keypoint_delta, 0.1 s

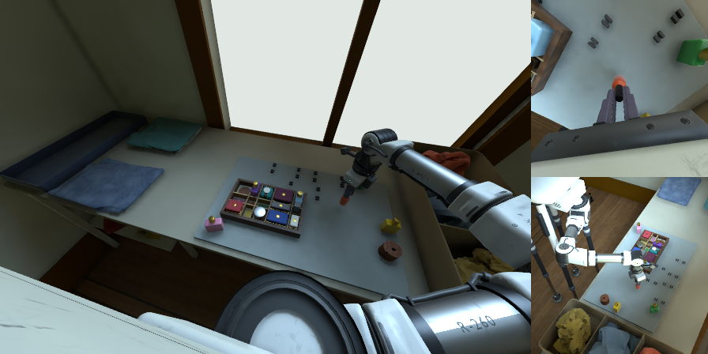R 300 508 388, 0 100 0, 79 0 61, 13. Base. Camera 621, 0 74 68, 100 0 0

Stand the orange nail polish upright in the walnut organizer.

R463458502511500507490500491
